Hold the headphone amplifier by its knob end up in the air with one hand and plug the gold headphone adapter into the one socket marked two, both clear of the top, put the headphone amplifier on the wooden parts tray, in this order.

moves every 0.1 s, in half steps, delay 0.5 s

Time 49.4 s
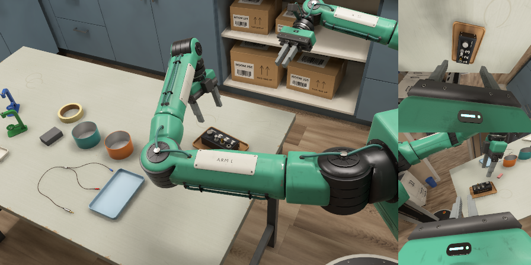C545 R551687510443539428425511565015e661676501 L494710484525595480564500577080e468677404

done
